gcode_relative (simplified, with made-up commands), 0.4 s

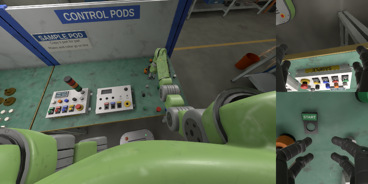R 611 -214 65, 2 21 -98, -99 15 1, 37, tips 18 -26 146, 18 26 146, -18 26 147, -18 -26 147. L 151 575 124, 31 -9 -95, 28 96 0, 126, tips 18 74 147, 18 -74 147, -18 -74 147, -18 74 147. Base. Head -10 62. Camera 96 -10 768, 46 -8 -88, -18 -98 0

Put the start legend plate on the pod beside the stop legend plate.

T1 G91 G1 X17.3 Y-29.9 Z-13.2 A0.1 B0.1 C-2.1 S36.7
T2 G91 G1 X0.1 Y-0.3 Z0.2
